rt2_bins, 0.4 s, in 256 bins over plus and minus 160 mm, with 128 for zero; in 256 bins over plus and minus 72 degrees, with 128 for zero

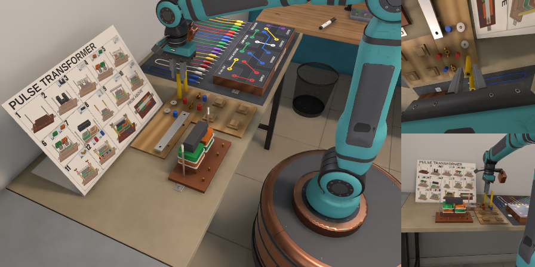R 582 -275 96, 0 0 -100, 87 -49 0, 22. Camera 575 638 726, -5 -71 -70, -100 8 0

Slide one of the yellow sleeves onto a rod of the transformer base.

0 128 128 133 128 128 128 255
